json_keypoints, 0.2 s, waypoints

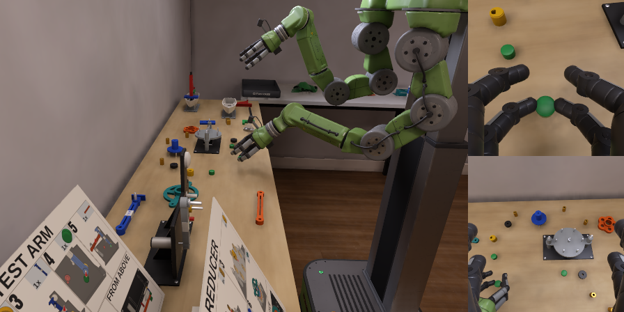R 538 -222 1192, 79 0 -61, -1 -100 0, 126, tips 18 -74 147, 18 74 147, -18 74 147, -18 -74 147. L 554 -56 868, 74 -13 -66, -17 -98 0, 33, tips 18 25 147, 18 -24 147, -18 -16 145, -18 16 145. Base. Camera 573 1164 1375, 0 -92 -39, -100 -1 3
{"right": {"points": [443.2, -221.8, 1265.5, 538.4, -149.3, 1192.0, 537.6, -295.4, 1191.9], "thumb": [18.4, -73.9, 146.7], "index": [18.4, 73.7, 146.7], "middle": [-18.4, 73.7, 146.7], "ring": [-18.4, -73.7, 146.7]}, "left": {"points": [464.7, -40.6, 947.3, 549.2, -82.1, 868.4, 558.4, -30.4, 868.5], "thumb": [18.4, 24.6, 146.7], "index": [18.4, -23.9, 146.6], "middle": [-18.4, -16.0, 145.4], "ring": [-18.4, 15.8, 145.5]}, "base": [0.0, 0.0, 0.000]}

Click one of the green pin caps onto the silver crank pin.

{"right": {"points": [443.0, -221.5, 1265.6, 538.2, -149.1, 1192.0, 537.4, -295.2, 1192.1], "thumb": [18.4, -73.8, 146.7], "index": [18.4, 73.6, 146.7], "middle": [-18.4, 73.6, 146.7], "ring": [-18.4, -73.6, 146.7]}, "left": {"points": [462.3, -12.2, 989.0, 548.1, -52.4, 910.8, 556.4, -0.2, 910.9], "thumb": [18.4, 24.5, 146.9], "index": [18.4, -24.3, 146.7], "middle": [-18.4, 1.0, 138.3], "ring": [-18.4, -0.9, 138.6]}, "base": [-0.1, 0.0, 0.000]}
